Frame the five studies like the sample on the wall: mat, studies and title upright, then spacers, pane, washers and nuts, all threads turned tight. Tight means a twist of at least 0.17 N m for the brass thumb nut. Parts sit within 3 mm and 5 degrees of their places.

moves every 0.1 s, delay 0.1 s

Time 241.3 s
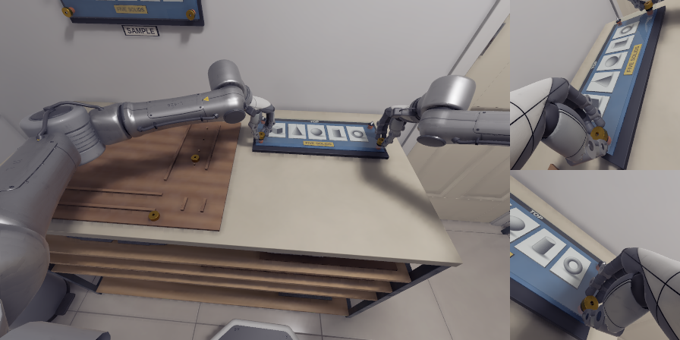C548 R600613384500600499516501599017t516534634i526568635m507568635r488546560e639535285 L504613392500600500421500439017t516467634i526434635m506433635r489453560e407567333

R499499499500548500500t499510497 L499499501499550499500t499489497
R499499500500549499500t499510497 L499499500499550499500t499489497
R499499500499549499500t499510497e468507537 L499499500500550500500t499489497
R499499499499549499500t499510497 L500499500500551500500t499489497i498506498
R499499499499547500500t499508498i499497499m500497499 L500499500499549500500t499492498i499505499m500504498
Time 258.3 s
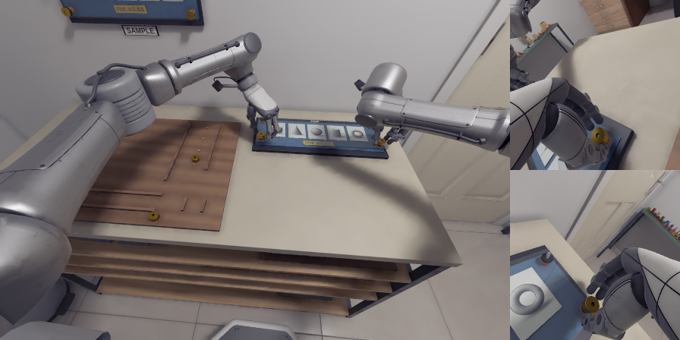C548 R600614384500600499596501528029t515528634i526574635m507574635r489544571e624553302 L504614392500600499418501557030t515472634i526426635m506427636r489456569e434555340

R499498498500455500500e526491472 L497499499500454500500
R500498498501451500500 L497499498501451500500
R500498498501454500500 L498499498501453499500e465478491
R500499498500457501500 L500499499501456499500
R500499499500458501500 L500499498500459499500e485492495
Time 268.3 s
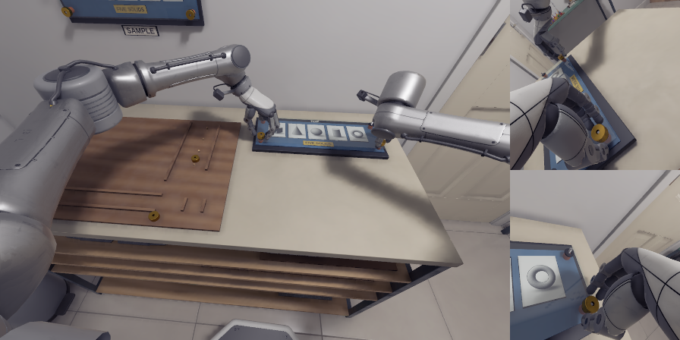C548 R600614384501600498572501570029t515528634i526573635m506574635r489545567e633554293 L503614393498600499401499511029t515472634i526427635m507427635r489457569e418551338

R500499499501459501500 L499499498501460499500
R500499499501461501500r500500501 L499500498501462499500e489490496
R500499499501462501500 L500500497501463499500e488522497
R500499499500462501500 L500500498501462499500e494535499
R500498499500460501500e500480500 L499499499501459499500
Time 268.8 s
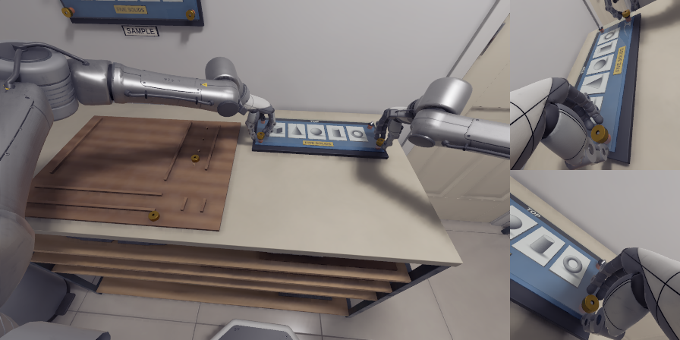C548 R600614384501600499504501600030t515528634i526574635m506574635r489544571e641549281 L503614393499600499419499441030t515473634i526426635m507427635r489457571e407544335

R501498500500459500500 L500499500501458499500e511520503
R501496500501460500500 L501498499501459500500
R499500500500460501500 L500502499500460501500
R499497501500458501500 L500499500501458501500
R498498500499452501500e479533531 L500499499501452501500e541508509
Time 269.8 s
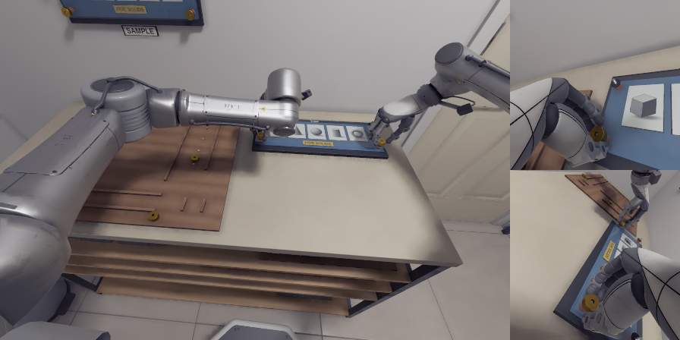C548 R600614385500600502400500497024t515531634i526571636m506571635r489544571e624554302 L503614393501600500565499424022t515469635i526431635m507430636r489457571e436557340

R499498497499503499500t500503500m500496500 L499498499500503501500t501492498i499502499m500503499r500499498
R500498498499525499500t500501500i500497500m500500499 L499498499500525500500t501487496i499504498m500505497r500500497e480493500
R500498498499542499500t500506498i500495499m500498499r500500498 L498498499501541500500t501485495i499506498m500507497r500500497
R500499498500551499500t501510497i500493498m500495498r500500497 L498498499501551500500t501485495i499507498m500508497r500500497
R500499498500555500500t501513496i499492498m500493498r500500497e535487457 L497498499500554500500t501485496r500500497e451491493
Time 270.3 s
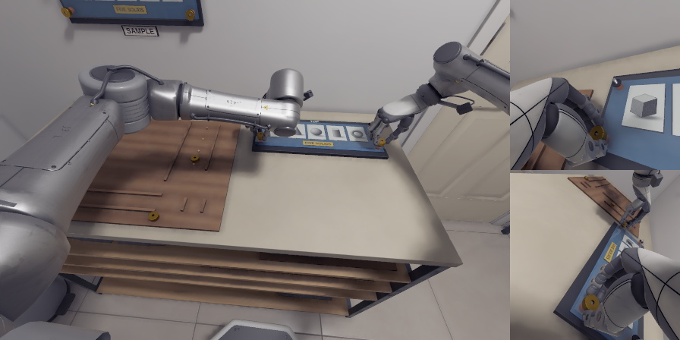C548 R600615384501600500401501512020t516534634i525570636m507569635r489544571e628554298 L504615392500600500553500415018t516466634i525433635m507432635r489457569e433553340

R499498498501553501500t501512496m500493497r500500497 L497498500500552499500t501486496r500500497
R499498498501548501500t501512496i499492498m500493497r500500497 L497498500500547499500t501486496r500500497
R499498498501544501500t501512497r500500497 L498498500500544499500t501485495r500499497e471492492
R498498499501543500500t501512497r500500497e508503489 L498498500500543499500t501485495r500499497
R498498499502544500500t501512497r500501497 L497498500500544499500t501485496r500499497
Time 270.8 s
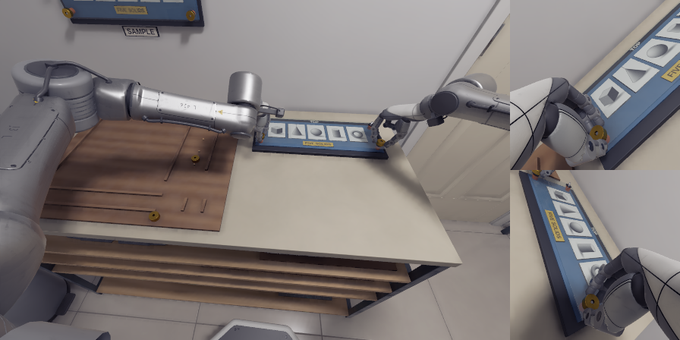C548 R601615384501600498448502585017t516535633i526569635m507568635r489544566e641546282 L504615392499600500466500406018t516466634i525433635m507432635r489456564e412548337

R498498499502544500500t501513496r500501497 L497498500500544499500t501486496r500499498
R498498499502541500500t501513496r500501497 L498498501500541499500t500486496
R499498500501538500500t501513496 L498498501500538499500t500486496r500498499
R499498500500539500500t501513496r499501498e487510521 L499498501500538499500t500486496e512509506
R499498500500541499500t501513496i498493498r499502499 L499498501500540499500t500486496m499507497
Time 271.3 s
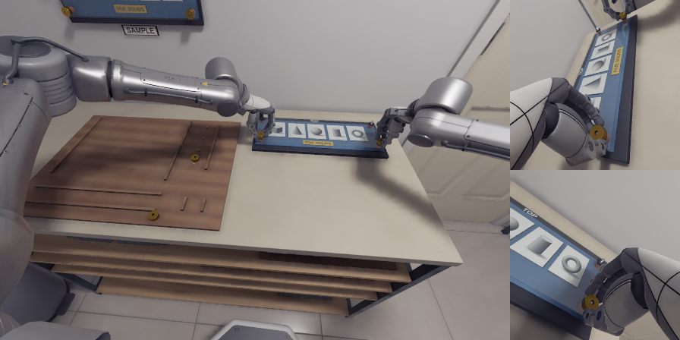C548 R600614384500600499521501598017t516535634i526568635m507567634r489545561e641552282 L503614393499600500411499455017t516466634i525432635m507432635r489454561e409540335

R499498501500543499500t501513496 L498498501499544499500t500486495e524538507
R499498501500547499500t501513496 L499498500499548499500t500486496i499507498
R499498500499550499500t501511497i499495499m500496499e466510539 L500498500499550499500t500490497i499506498m500505498
R499498500499543499500t500504499i500499500m500499500 L501498499500543499500t500497499i500502499m500502499
R499498500499531499500t500501500i500501500m500501500 L501497498500532500500t500501500i499500500m501500500
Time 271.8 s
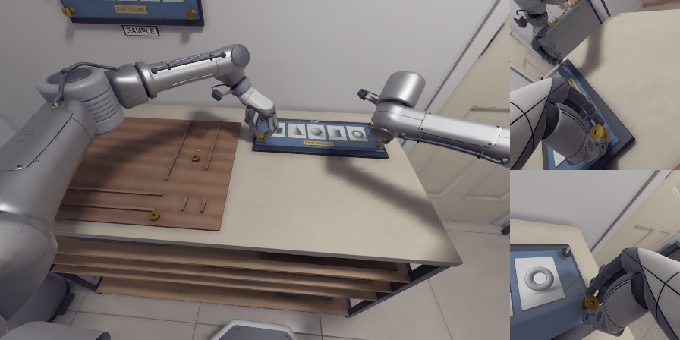C548 R600615384499600500586501551017t516534634i526568635m507567634r488547560e630558297 L503614393500600500406500534017t516465634i526431635m506432635r489453560e424554339

R499498499500517499500t500501500i500502500m500501500 L500497498500518501500t500501500i500499500m500499500
Rt500500499i500502500m500501500 Lt500501500m500499500
R499498499i500502500m500502500 Li500499500m500499500
Rt500498500i500503500m500503500 L499499498500500500500t500502500i500497500m500497500
Rt500497500i500503500m500504500 Lt499504500i500496500m500496500
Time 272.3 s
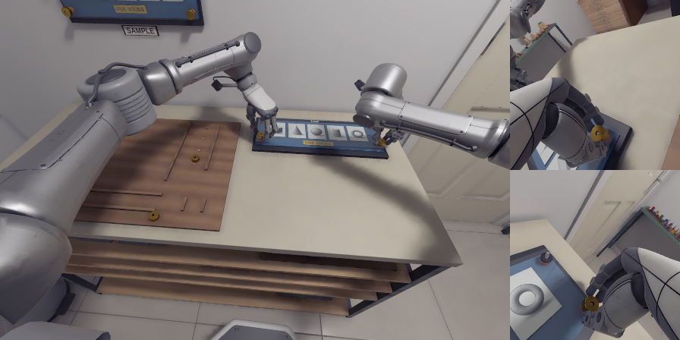C548 R600614384500600500597500524021t515532634i526570635m507569635r488547560e623560302 L503614393500600500420500560022t516468634i526430635m507430635r489453560e436554341

Rm500502500 Lt499503500i500498500m500497500
R499499499500494500500m500502500r500498503 L499499499500494500500t500503500r500502504
R499499499500484500500t500499500i500501500r501497506 L499499499500484500500r500503507e482499498
R500498498500470500500r501497507 L498498499500470500500r500503507
R500498498500457500500m500501500r501498507e526490473 L498498498500457500500i500499500r500501506e452492493
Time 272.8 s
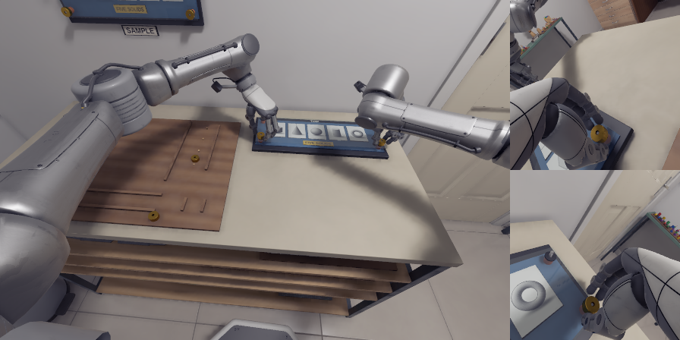C548 R600614384500600500594501534028t515529634i526573635m507572635r489545563e625559300 L503614393500600499414500551029t515472634i526427635m507427635r489455564e432554340

R500499498500452500500t500499500r500500505 L498499498501452500500r500500504
R500498498500454500500 L499499498501454499500r500500503e465475492
R500499498501457501500r500500502 L500499498501457499500
R501499499501460501500 L499499498501460499500r500500501
R500499499501461501500e511489483 L500500497500462499500e487502495
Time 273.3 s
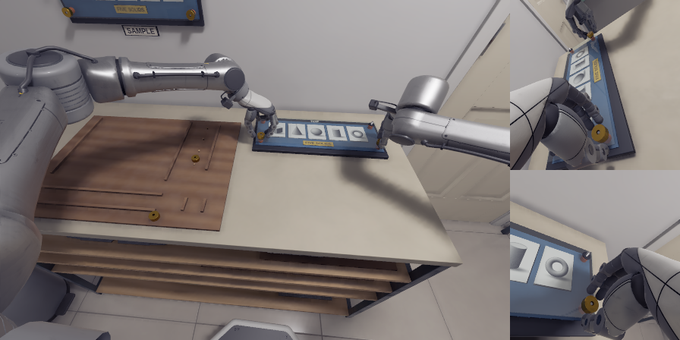C548 R600614384501600499541501591029t515528634i526573635m507573635r489544571e638554286 L503614393499600500403499474030t515472634i526426635m507427635r489457571e411543336

R500499499500462501500 L500500497500463499500
R500498499500461501500e504493495 L499500499501460499500e496535499
R500498499500458501500 L500499499502458500500
R500499499500457501500 L500500499501458500500
R501497500501458501500 L501499499501458500500
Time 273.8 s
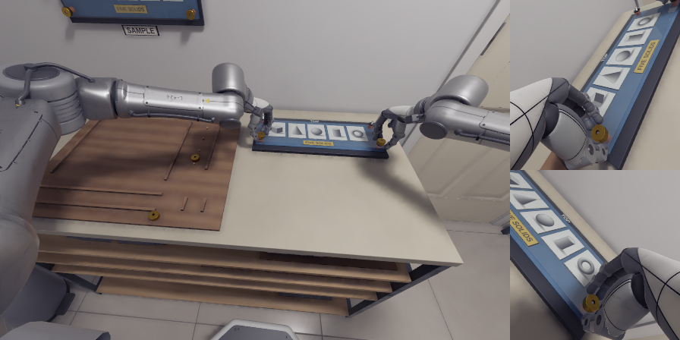C548 R600614384501600498470502595029t515528634i526573635m507573635r490543571e642548280 L503614393500600499445499417030t515472634i526426635m507427635r489456571e408551335

R500497501501459500500 L500500499501458501500
R498498501500454500500 L500499499501454501500e539506510
R498498500499449501500i500499500e471523540 L500499500500449501500t500499500m500501500
R498498499499446501500t501504500i500495500m500496500 L500500500500447501500t501496500i500504500m500505500
R498500498499447501500 L500500498500448502500e555505506
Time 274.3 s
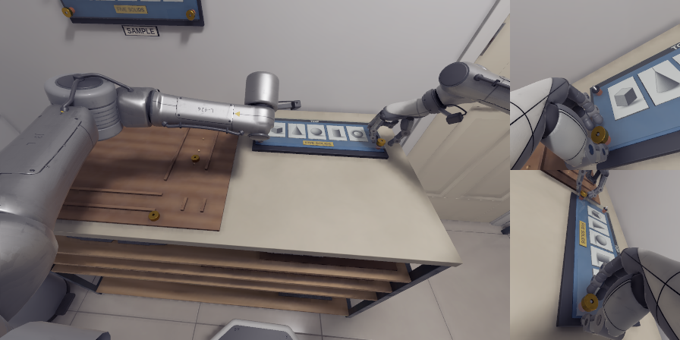C548 R601614385502600501410501543029t515528634i526573635m507573635r490543571e635552291 L503614393501600500524500403030t515472634i526426635m507427635r489456571e424556339

R497498498499455500500i499500500 L500499497500456502500t501496500i500504500m500505500e548492504
R497497498499468500500t500503501i500501500m500501501 L499497498500468502500t501497500i500504500m500504500e536489502
R498497497499491499500 L499497498500491501500t500502500i500504500
R498499497499514499500t500503500m500501500 L499498498500515501500t500496499i500501500m500502499
R499499498499535499500t500503499i500496499m500496499 L499498499500535500500t501490498i499502499m500504498r500500497e472492500
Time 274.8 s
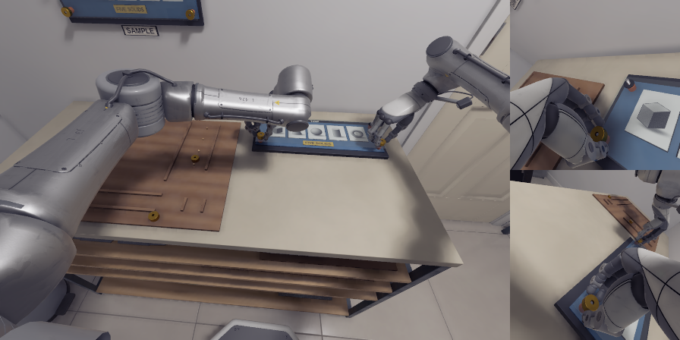C548 R600614384500600501402500480023t516533635i526573636m507571636r490543571e619555306 L503614392500600501577500436021t515469634i526432635m507432636r489456571e441555340

R499498498500548500500t500502500i500498500m500498500 L499499499500547500500t501486496i499504498m500506497
R499498498500553500500t500499500i500495500m500495500e538491457 L498499499500552500500t501486496i499505498m500507497r500500497e453491494
R499499498501554500500t500502499i499498499m500499499 L498499499500553499500t501487496r500500497
R499499499501551501500t501509498i499496499m500495498r500501498 L498499500500550499500t501487496i499506499m500508497r500500497
R499499498502547501500t501515496i498493498m499493497r500500497 L498499500500547499500t501487496r500500497e466493491
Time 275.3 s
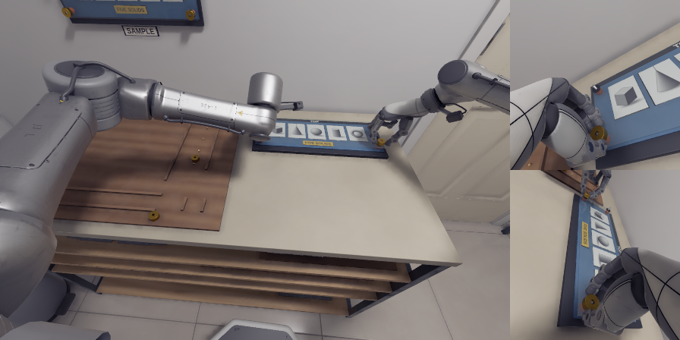C548 R600614384502600499418503557020t516534634i526570636m507570636r490543571e637551288 L504614393499600500507500400017t516466634i525433635m507433635r489456567e421550339

R499499498502544501500t501514496r500500497 L498499500500545499500t501487496r500499497
R498498499502545501500t501514495i499490497m499492497r500500497 L498499500499545499500t501486496r500499497
R497498500501545500500t501514495r500500497 L498499500499545499500t501487496m499508497r500499497
R498498500501543500500t501514496m500494498r500500497 L498499500499542499500t500487496r500499497
R498498500501539500500t501514496i498492498r500500497 L497499501500539499500t500487496
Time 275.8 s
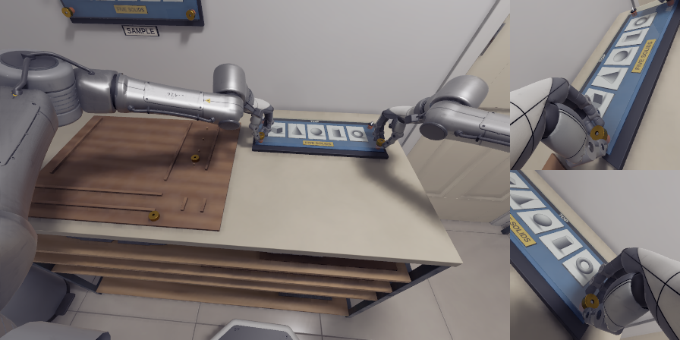C548 R600614384501600498488502599016t516536634i527569635m506567635r490544567e642550280 L503614393499600500430499428017t516466634i525433635m507433635r489455563e408544335

R499498500501538500500t501515495r500501497 L498498501500538499500t500487496r500499499
R499498500500540499500t501515495r500501497 L499498501500540499500t500487496r499499499
R499498501500543499500t500514496m500496499r500501497 L499499501499542499500t500487496e521539507
R499498501500547499500t500514496 L499499500499546499500t500487496
R499498501500551499500t500513496i499494498m500497499r500501499 L499499500499551500500t500488497m500507497
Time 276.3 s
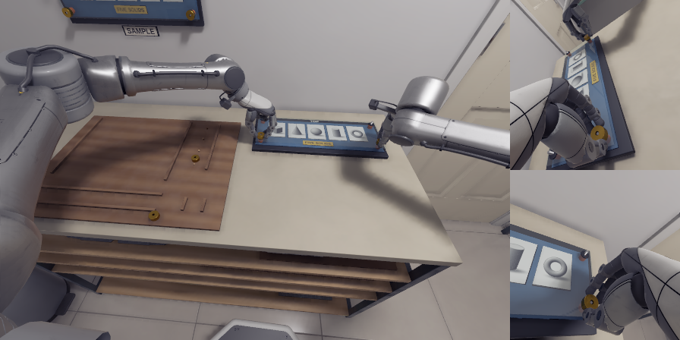C548 R600614384499600500558501582016t516535634i526569635m506566635r490545562e636557289 L503614393500600501400500493017t516466633i525433635m506433635r489454560e414547337

R499498500499546499500t500506498i499498499m500499499 L500498499499546500500t500495499i500503499m500503499
R500498500499535499500t500501500i500501500m500501500r500500501e472507527 L500498498499535500500t500501500i500501500m500501500
R500498499499521499500t500501500r500499501 L500498498499521500500t500501500i500499500m500499500
R499498499t500501499i500502500m500502500 L500498498499509500500t500501500
R499499499499502500500t500501499i500502500 L499499498t500501500i500499500
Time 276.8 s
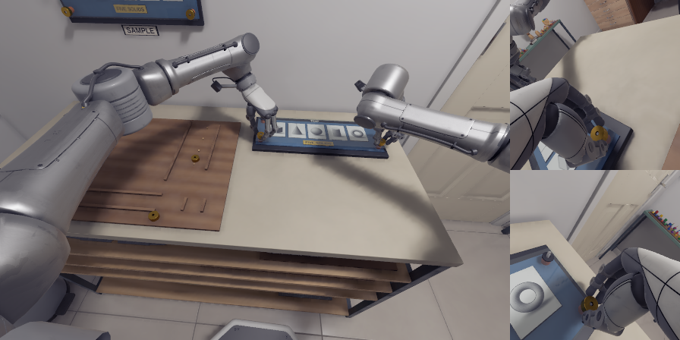C548 R600614384500600500597500525020t515532635i526569635m506567635r490545562e624562302 L503614393501600500419501558019t516467634i526432636m506432636r488454560e435554340

Rt500500499i500503500m500503500 L499499498t500502500i500498500m500498500
Rt499496499i500505500m500505500r500500502 Lt499504500i500497500m500496500
Ri500503500r500499505 Lt500503500
R499499499500498500500t499496500r500499506 L499499498500498500500t500501500i500497500m500496500r500501502
R499499499500488500500t500498500r500499506 L499499498500488500500t500501500r501501506
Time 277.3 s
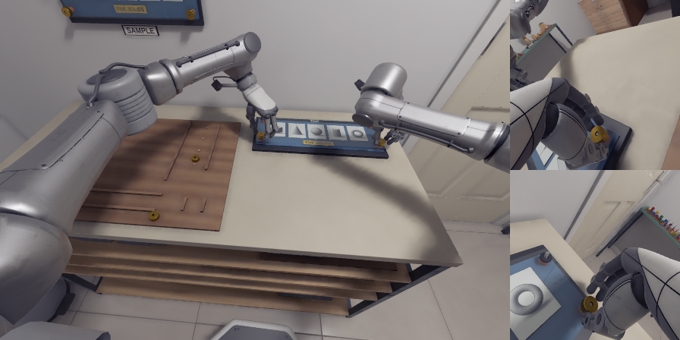C548 R600614384500600499597500524028t515529634i526574635m506572635r490544564e623562302 L503614393500600499420501560027t515471634i525428635m506428636r488454560e436554341

R499499499500476500500t500500501m501501501r500500504 L499499499501476500500m500499500r500501507e470499497
R499498499500462500500r500500503 L498498499501462500500r500501506
R499498498500453500500e528489470 L498499498500452500500r500501505e451487491
R500499498500452500500 L498499498500452500500r501501504
R500499499501455501500 L499498499501456499500
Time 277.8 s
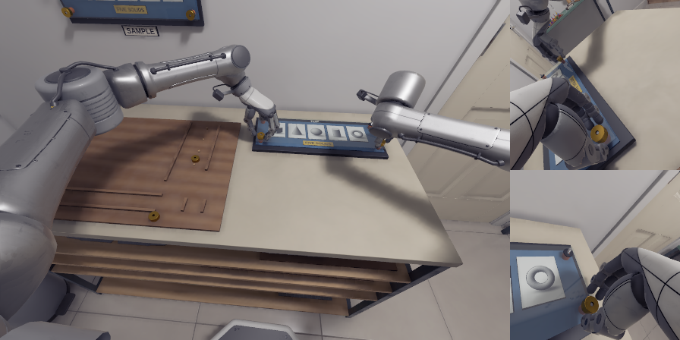C548 R600615384501600499573501568030t515528634i526574635m507574636r490543571e633559293 L503615393499600500401499513029t515472634i526427636m506426636r489456568e418551338

R501500499501459501500 L500499499501459499500e485470495
R500499499501461501500 L500500497501461499500e489485496
R500498499500462501500 L500500497501463499500e488517497
R499499499500461501500e504495495 L499501498501462499500e492534498
R499499500500459501500e502481498 L498500500501459499500
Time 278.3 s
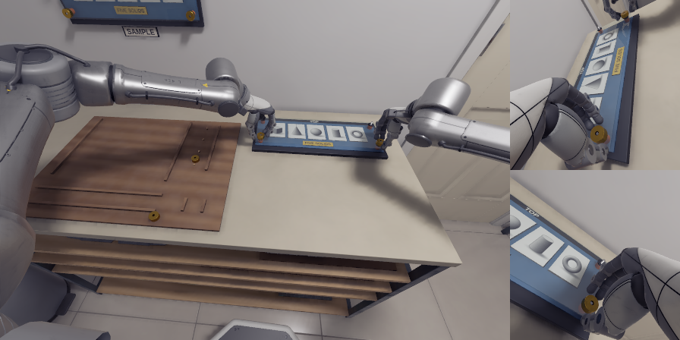C548 R600615384501600499506501600030t515528634i526574635m507574636r490543571e641553281 L503614393499600499418499442029t515472634i526427636m506426636r490456571e408544335

R501499500500458501500 L500498499501457499500
R502497500501458501500 L501499498501457500500
R500497500500459501500 L500499499501458500500
R499498501500456500500e484523524 L500500499501456501500
R498498500500451501500 L500500500500451501500
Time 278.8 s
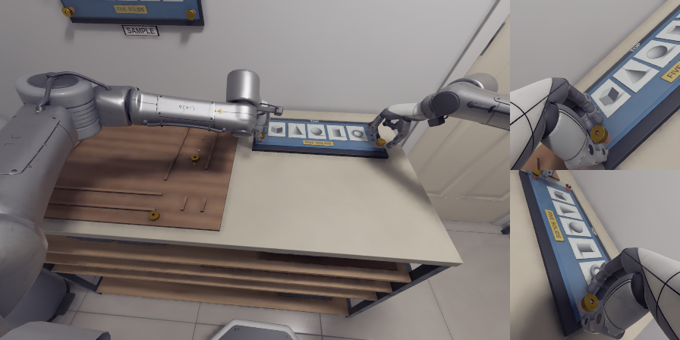C548 R601614385501600500436501577030t515528634i526574635m507574636r490543571e640547283 L503614393501600500481500402029t515472634i525427636m506426636r490456571e413555337

R498500499499447501500t501504500i500497501m500496500 L500499500500447501500t500498501i500504500m500504500e551508509
R498498500499445500500t501506500i500496500m500494500 L500499499500446501500t501497501i500505500m500506500e555506507
R496498499499451500500i500495500m500494500 L500499498500452502500t501496500i500505500e552496505
R497498498498462500500i500497499m500498499 L499499498500462502500t501495500i500505500m500505500e542488503
Rt500503499i499496499m500499499 L499497498t500497499i500501499m500502499
